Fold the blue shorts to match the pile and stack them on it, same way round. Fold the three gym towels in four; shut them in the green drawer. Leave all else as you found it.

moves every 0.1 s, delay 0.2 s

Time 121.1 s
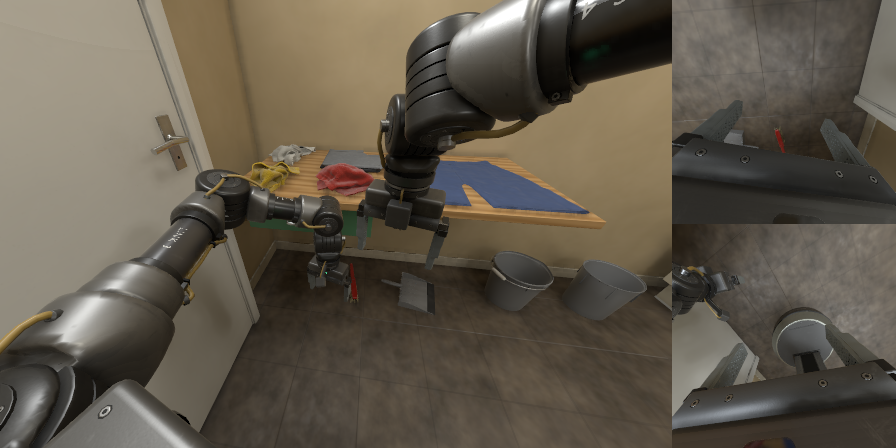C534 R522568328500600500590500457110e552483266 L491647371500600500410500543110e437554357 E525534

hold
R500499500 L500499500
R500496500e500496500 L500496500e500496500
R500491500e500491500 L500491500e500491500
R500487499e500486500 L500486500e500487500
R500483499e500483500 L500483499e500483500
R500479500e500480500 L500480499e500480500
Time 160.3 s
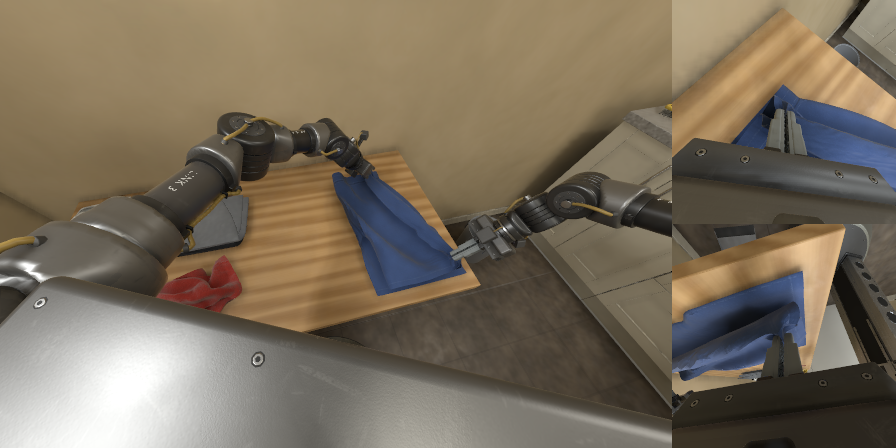C556 R581648322437577486522500402004e639560278 L528651411547578542567500425003e452570344 E512556

R512514502 L505507502501498499500
R506507501 L503503501
hold
hold
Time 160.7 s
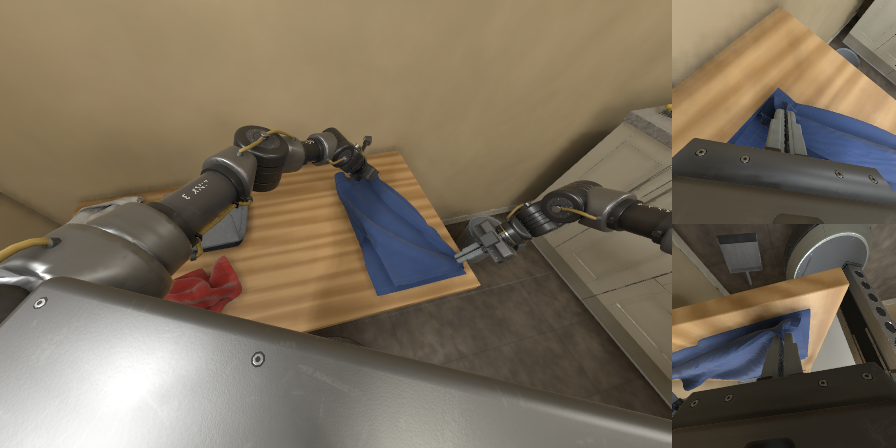C556 R587655323437576486523501403004e637564280 L531655412547577544568500427003e458575341 E512556

hold
R501499499
hold
hold
R499499499
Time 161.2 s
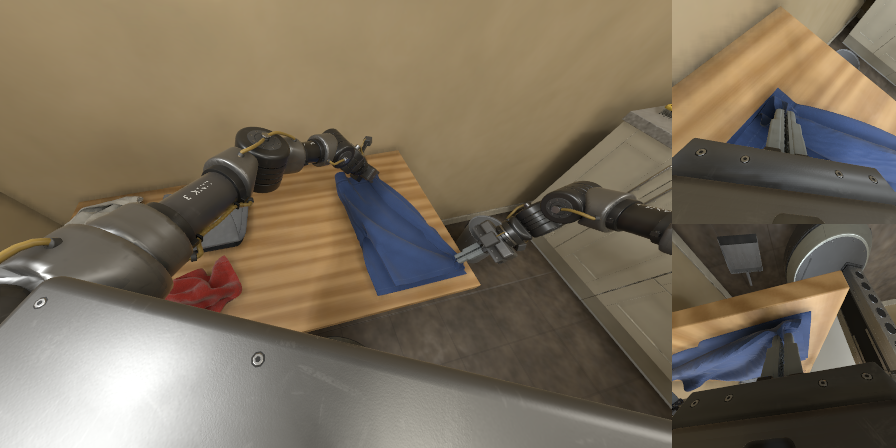C556 R588655323437576486523501403004e637564280 L532655412547576544568500427003e459576341 E512556

R496495498 L497497500500501501500
R493490498499500500500 L494494500499501501500
R489484497 L492491499498502502500
R486480496499501501500 L490488499498503503500
R483477495499501502500 L489486498498504503500
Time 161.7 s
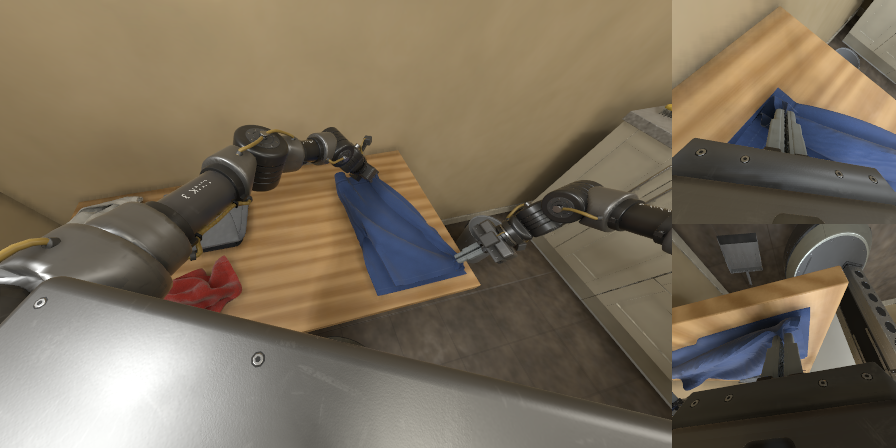C556 R586653323437576485523500403004e637562280 L530654412547577543567500426003e457574342 E512556

R481474495499500502500 L488485498498504503500
R479473495499500502500 L487484498497504504500
R479472495499500502500 L487483497497504504500
R479472494499500502500 L486482497497504504500
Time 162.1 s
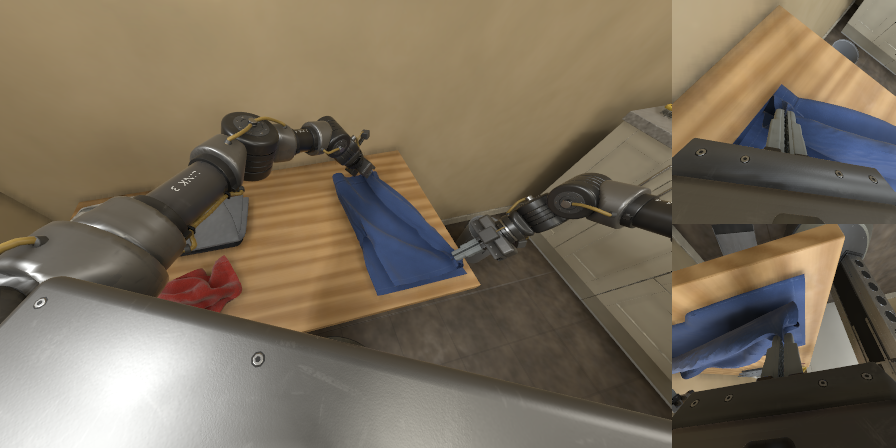C556 R579644321435575485522500403004e639559277 L526649411546580538563500423003e453567344 E512556

R479472495499500502500 L486483497497505504500
R479473495499500502500 L487484497497505504500
R478473495499500502500e501488500 L487484497497505504500
R478475494499500502500 L486485497497504504500
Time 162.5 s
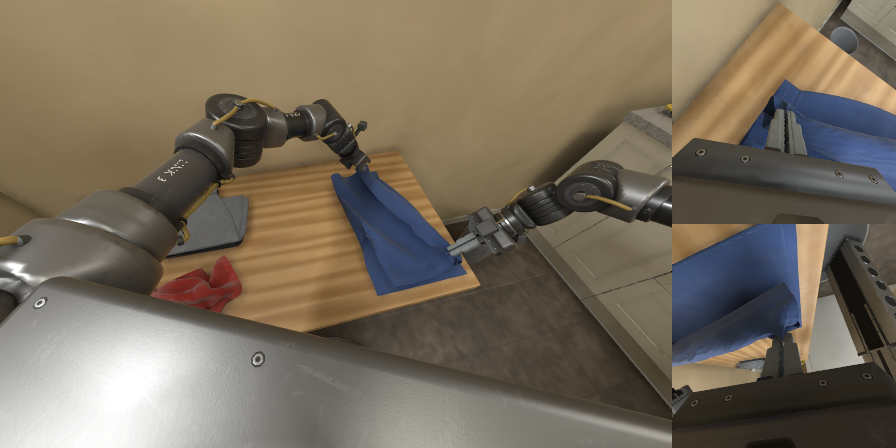C556 R571634320433573485522500402004e641556276 L522643410544584532559500419003e450562346 E512556

R476476494499500502500 L485485497497504505500
R475478494499500503500 L485487497497505505500
R473480494 L486489496497505506500
R473481493499500503500 L486490497497504506500
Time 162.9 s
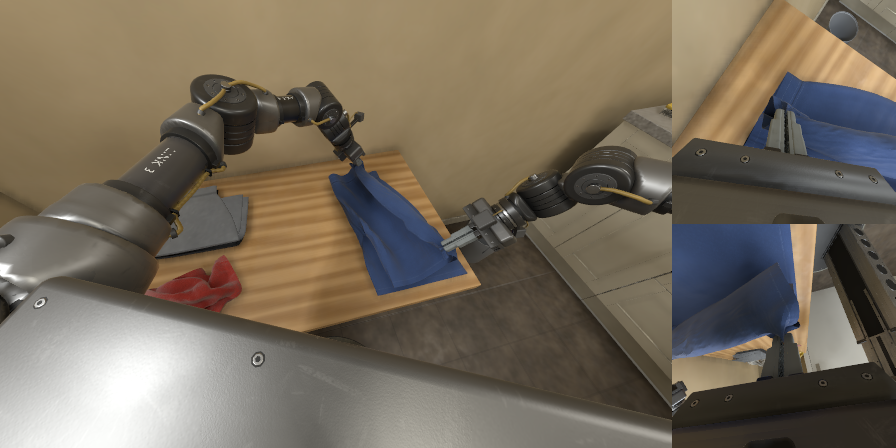C556 R562623317432571484522499402004e641552276 L516636409541587526554500416003e448555347 E512556

R473481493 L485490496497504506500
R472481493499500503500 L485489497497505506500
R472481494 L485490496497505506500
R472482493500500502500 L485490496497504506500
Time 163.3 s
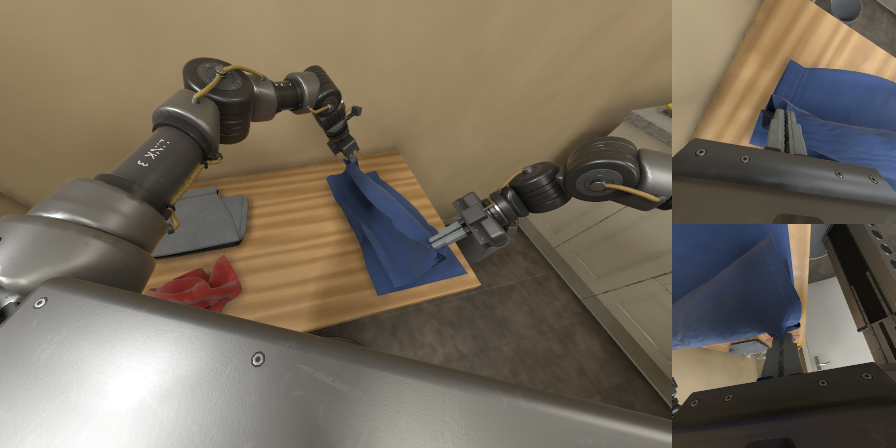C556 R551615315429569483522499402003e639551278 L510632408535591520549501413003e448550347 E512556

R474482494500500502500 L485490496497504506500
R476486494499500503500 L487492497496505506500
R481490496499500503500 L490494498497504505500
R491500498499500503500 L495500498
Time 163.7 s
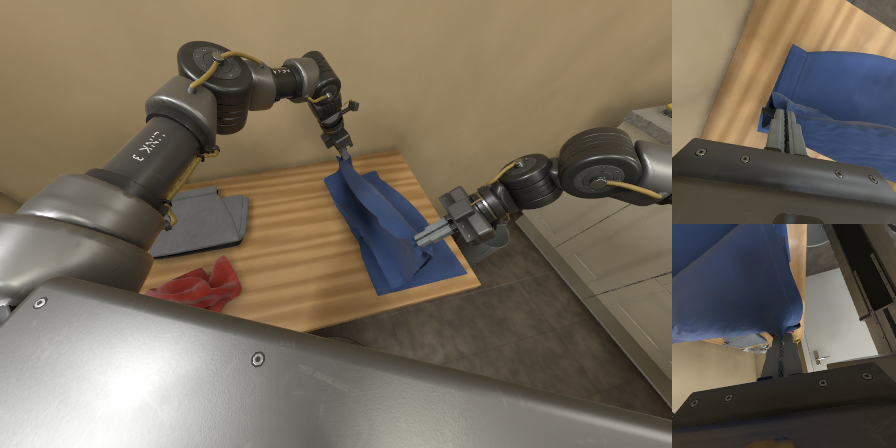C556 R540608312427567483522499402003e637550281 L504628406528595514543501410003e449545347 E512556

R500509500 L500504500500500501500
R508518501500500502500 L504508501500498499500
R513522503500500502500 L506510501501498498500
R515525503499500503500 L507512501501498498500
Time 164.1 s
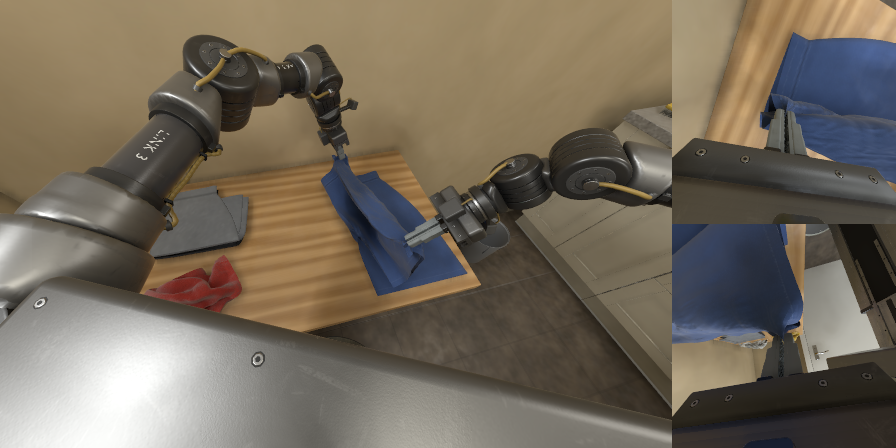C556 R536608311425564482522499403003e636553282 L502628406525596511540500408003e452545346 E512556

R515524503e504510494 L507512502501498498500
R515524502500500502500e504509493 L507512502501498498500
R515524503500500502500e502510496 L507512502501498498500
R515525503499500502500 L508510502502498498500
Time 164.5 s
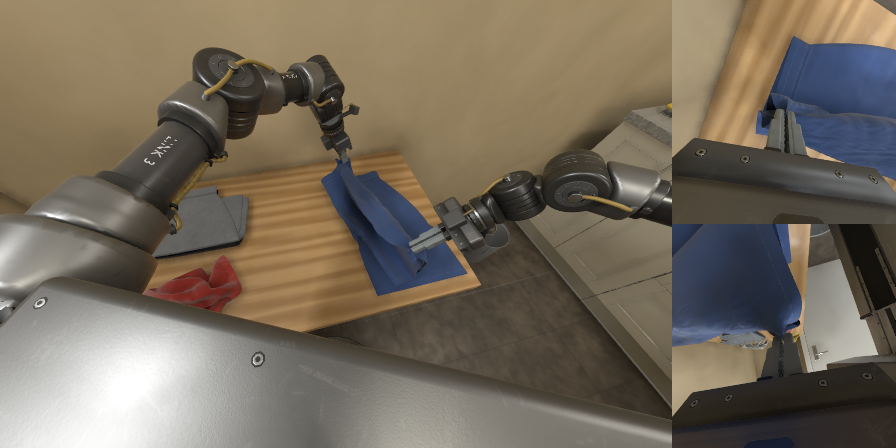C556 R541616313423561482522499403003e638557280 L504631406527596512543500410003e453548346 E512556

R516525503500500502500 L508512501502498498500
R516524503500500502500 L509513501501497497500
R517521504 L509512502501496497500
R518519504499500501500 L510511503502496497500
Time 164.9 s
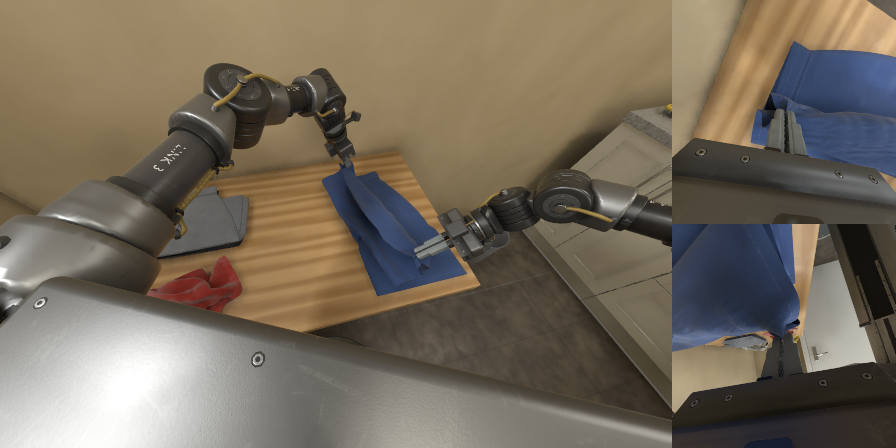C556 R547628314421559481522499403003e638563278 L508637407529595515545500411003e454553346 E512556

R519519504499500502500 L511511503503495496500
R519518504 L512512503503495496500
R519517504500500502500 L512512503503494496500
R520517504 L512512503504494496500
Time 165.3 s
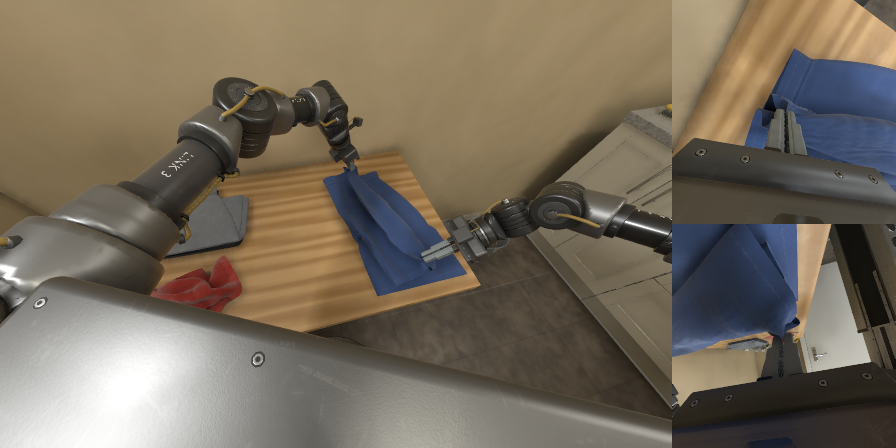C556 R556637316419556481523499403003e638567277 L512643408533592520552500414003e456559345 E512556

R520518504499500501500 L512512502504494496500
R520517504499500501500 L513512503503495496500
R519517504500500502500 L512512503503494496500
R519517504500500502500 L512511503503494496500
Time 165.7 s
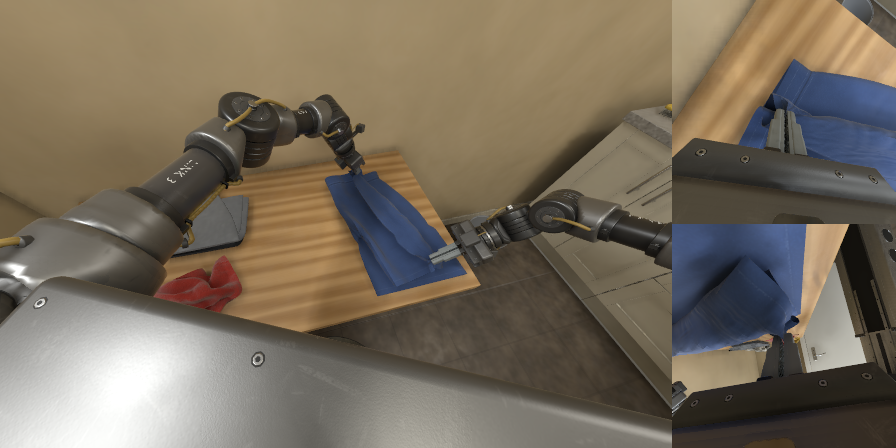C556 R563643317418554481523499403003e637568278 L517647409535590526558501418003e456563344 E512556

R518516504 L512511503503495496500
R517515504499500501500 L511510503503495496500
R515513503 L509509502503495497500
R512511502500500501500 L507507501502496497500
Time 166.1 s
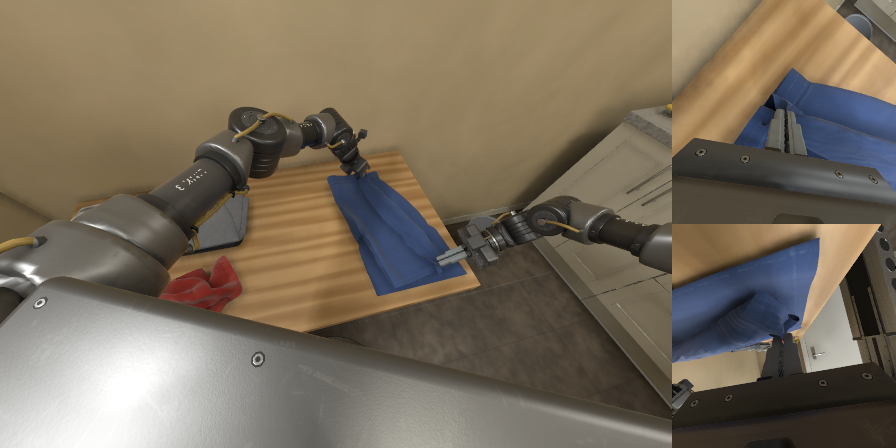C556 R571650319417552480522499403004e635571279 L522652410538587532564500423003e459568343 E512556

R510508502 L505506501
L503503501501499499500
R502501500
hold
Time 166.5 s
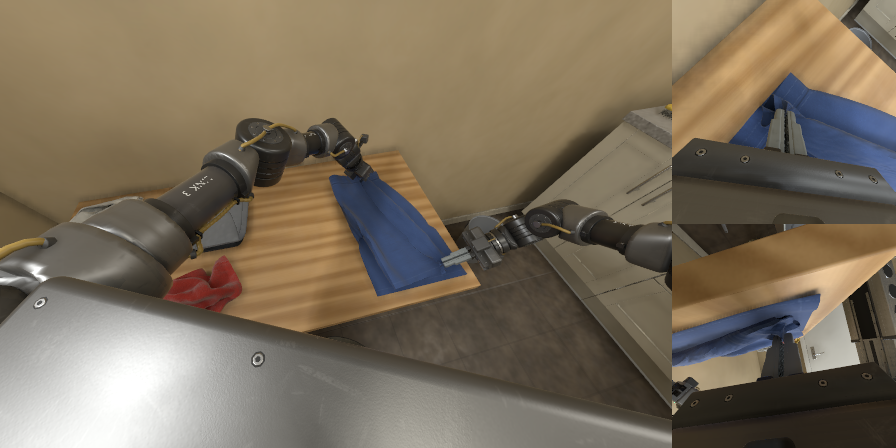C556 R576655320416551480522500403004e633573282 L525656411540584536568500427003e460572341 E512556

hold
hold
hold
Le500496502
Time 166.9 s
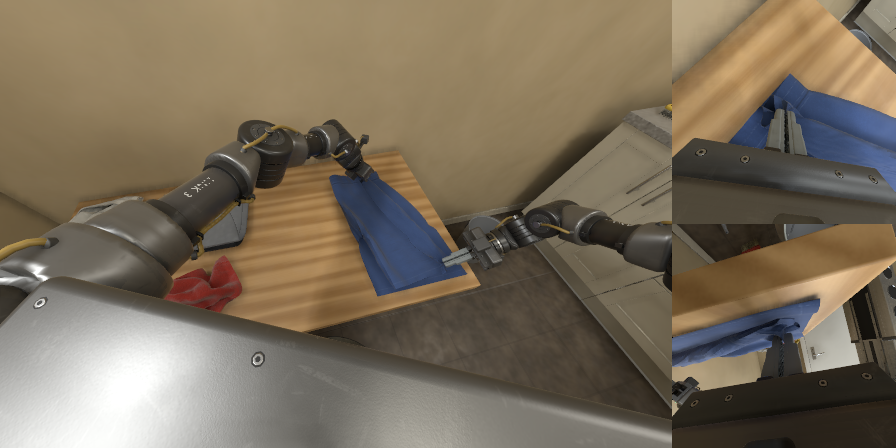C556 R577655320416551480522500403004e633573282 L526656411540584537568500427003e461573341 E512556

Re501498500
R499498499 L499499500
R496494499 L497496500499501501500
R493489498 L495494499499502502500
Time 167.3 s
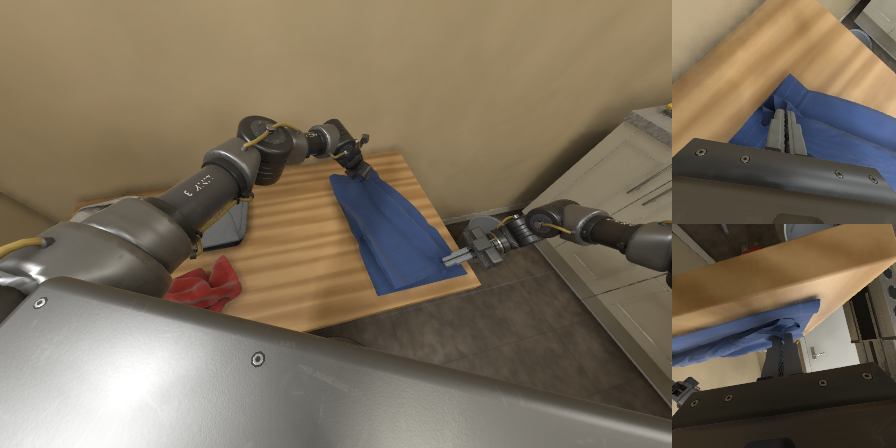C556 R576655320416551480522500403004e633572282 L526655411540584537568500427003e461571342 E512556

R490484497 L494491498498503502500
R488480496 L493489497498504503500
R485477496 L491486498498504503500
R484474496500500501500 L490486498497505504500
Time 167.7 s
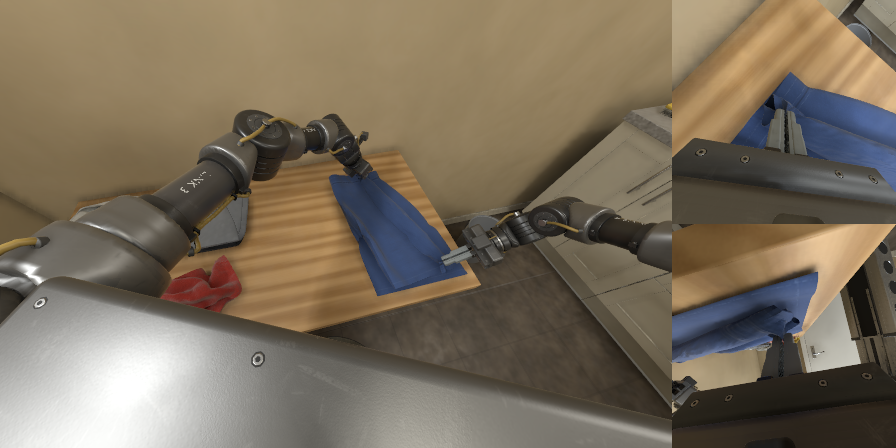C556 R572649319416551481522499403004e636569279 L523652410539586533565500424003e459567343 E512556

R483473496 L489485498497505504500
R482472495 L490484497497506504500
R482471495 L490483497497506504500
R482471496 L489485497497505504500
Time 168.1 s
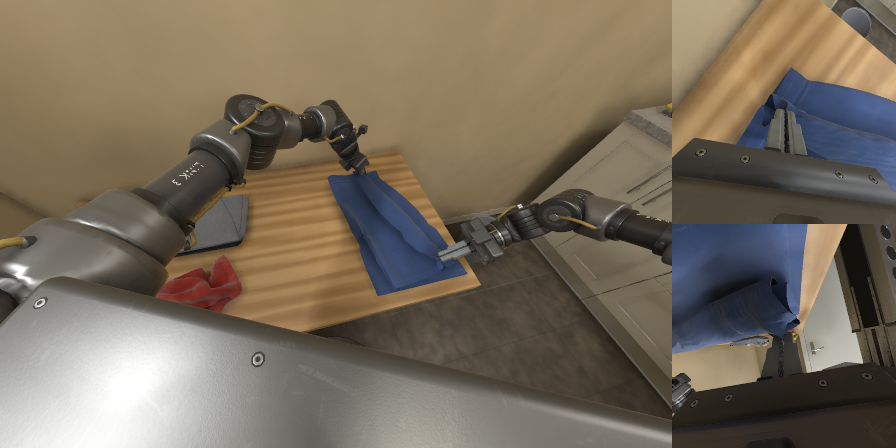C556 R565638318416550481522500403004e639565276 L519646410536589527559500419003e457561344 E512556

R482472496 L489484497497505504500
R482472495 L489485497497506504500
R482473495 L490484498497506504500
R481474495 L489485498498505504500
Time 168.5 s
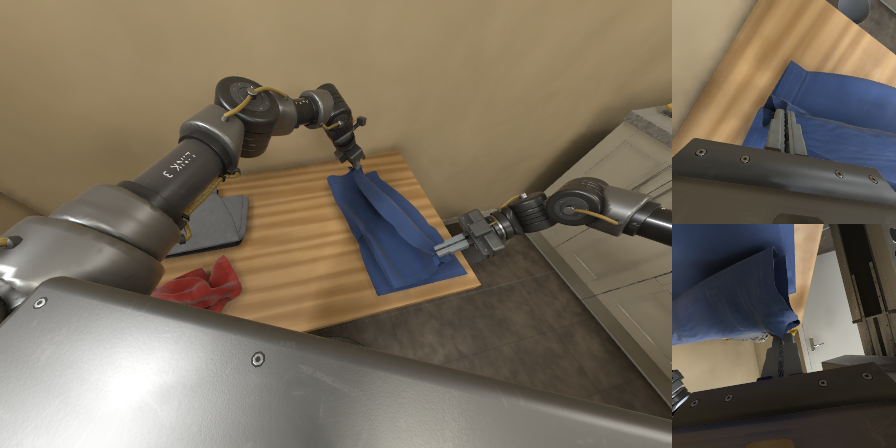C556 R559628316416550481522500403003e641563274 L515640409534592522553500416003e457556345 E512556

R479476495500500501500 L489486497498505504500
R477478495 L488489497498505504500
R475482494499500502500 L487490497498504504500
R474484493499500502500e497498506 L487491497498504504500
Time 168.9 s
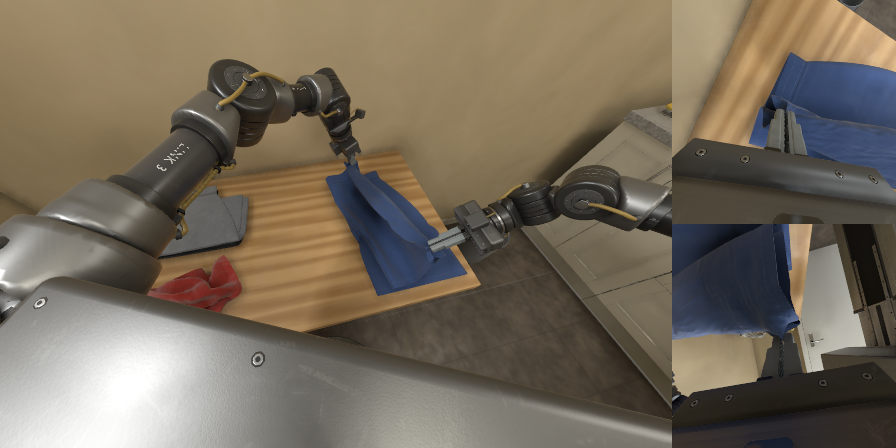C556 R551617314416550481522500403003e642560274 L511634408530594516547500412003e456551345 E512556

R473485493499500502500 L486491497498504505500
R473485493500500502500 L486492496498504505500
R472485493500500502500 L487491497498504504500
R472486493499500502500 L486492496498503504500
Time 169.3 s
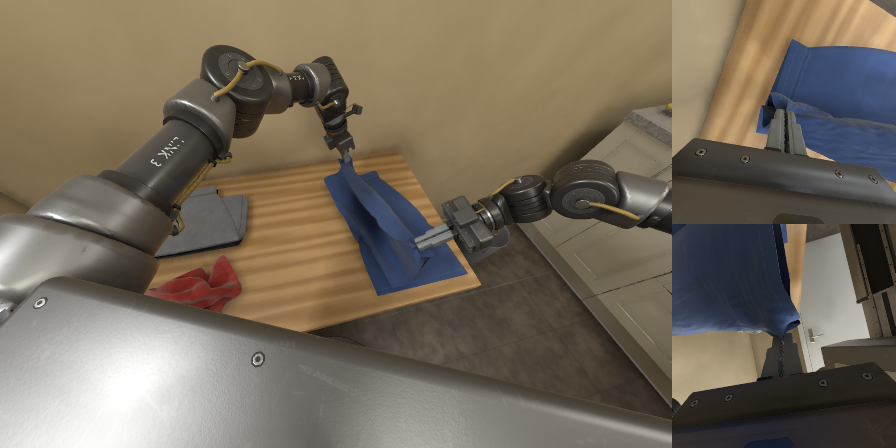C556 R539610311414547480522500403003e640559277 L505630406524596511541501409003e456545345 E512556

R472485494499500502500 L486492497498503504500
R472486494500500502500 L486492497498504504500
R472485493500500503500 L486492497498504504500
R474486493 L487493496498504504500
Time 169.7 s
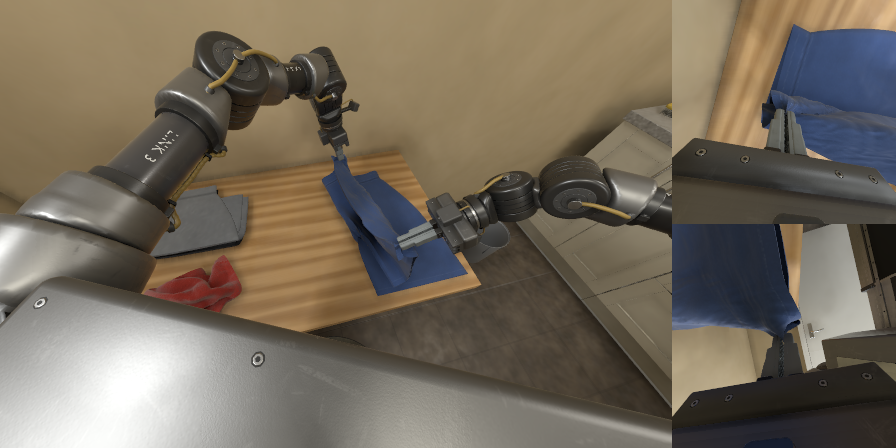C556 R529604309413546480522499403003e637560280 L500627405520598508538500407003e455543345 E512556

R479488495499500502500 L490493497499504504500
R487491497500500502500 L494495498499503504500
R499496499500500502500 L500498500499502503500e514506498
R511500502500500502500 L506500501
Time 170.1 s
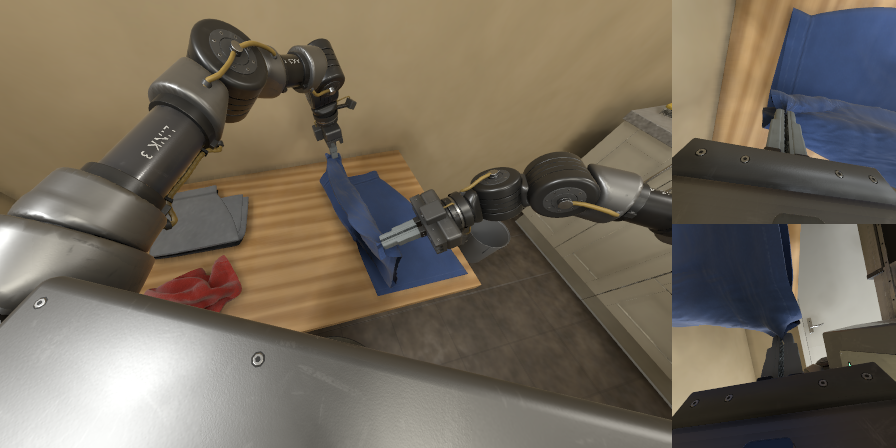C556 R519599307412543479522499403003e634561285 L495624404515599505532500405003e455539345 E512556

R521505504499500502500 L510502502
R526507505499500502500 L513503503
R527507506 L513504504
R527507506500500501500 L513504503
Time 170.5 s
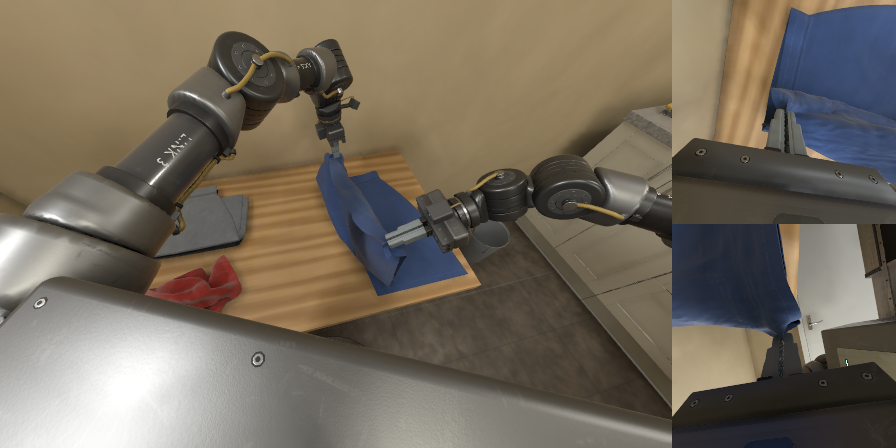C556 R524600308411540479522500403003e635562282 L497625405513599504531500405003e461542344 E512556

R527508506500500502500e509497488 L514504503
R527509506 L514504503e521519491
R528510506500500501500 L515505502501499499500e514514493
R528513506 L515506502502498497500e503504500
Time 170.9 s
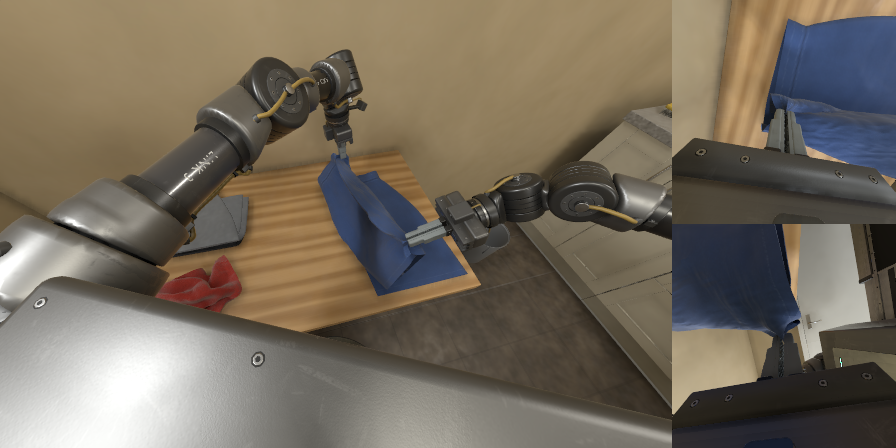C556 R537604311410538479522500402003e641561275 L504627406513599504531500405003e472550340 E512556

R528516506 L516508503502495496500e500502500
R528520506 L516510505502493495500e501506501
R528522506 L517512506502492495500e504513497
R528524505 L517513506503491494500
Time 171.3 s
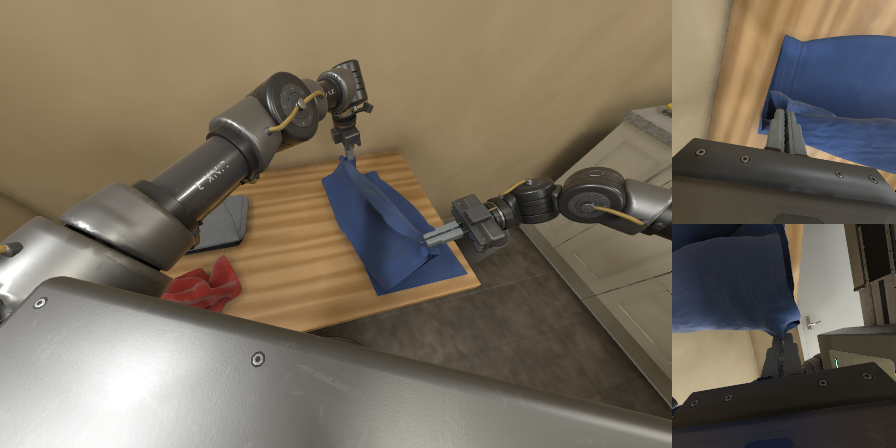C556 R548610313410537479522500402003e643561271 L511630407517598507537500407003e474553339 E512556

R527525505 L517514505503491494500
R525527505 L515514504504491494500
R523528505500500499500 L515516504504492493500
R521529504500500498500 L514516504505492493500
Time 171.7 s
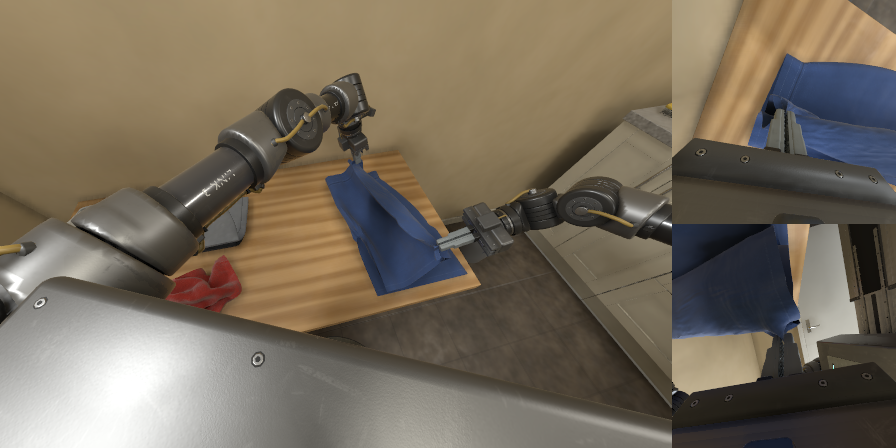C556 R558619315410537479522500402003e643562271 L517635409523597512547500412003e475557338 E512556

R519530504500500497500 L513517504505491493500
R518529503 L512516503505491493500
R516527503501500498500 L509515503505493493500
R513525503501500497500 L508513502504495494500
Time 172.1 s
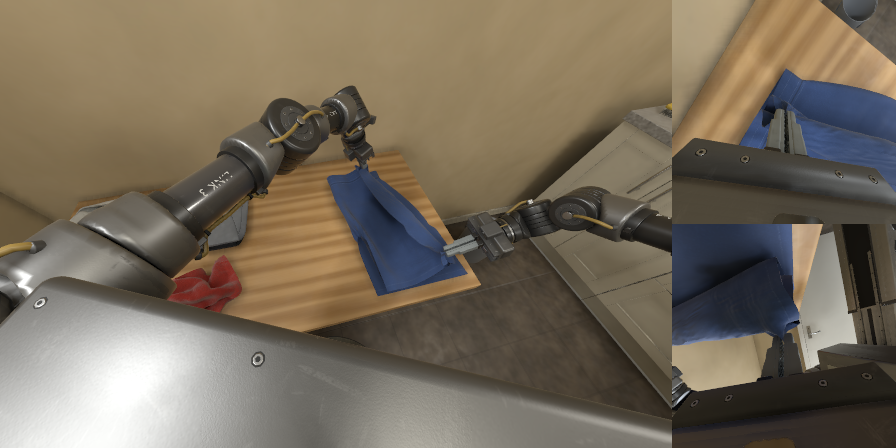C556 R568633317410540480522499402003e640565275 L523643410531592523559500419003e472562339 E512556

R510523502 L507513502504496495500
R508522501500499497500 L506512501504496496500
R507521501500500497500 L505512501504497496500
R506520501501500497500 L504511501503497496500
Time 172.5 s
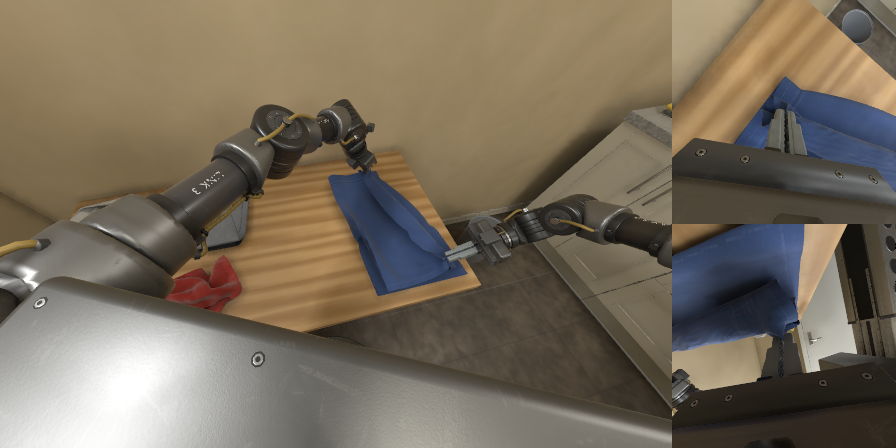C556 R572642318411542480522500402003e638568277 L526648411536589530564500423003e469565340 E512556

R506518501501500497500 L503509501503497496500
R505515501 L503507501503497497500
R504512501 L503506501502498498500
R503509500500500499500 L502505501
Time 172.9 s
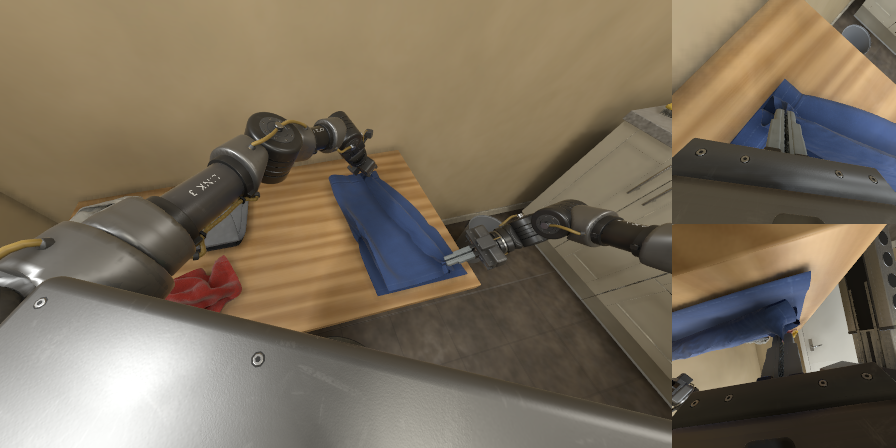C556 R575651319413546480522500403004e635571280 L528653411539585536567500426003e465569341 E512556

hold
hold
hold
R500500500500500500503 L500499500500500499510
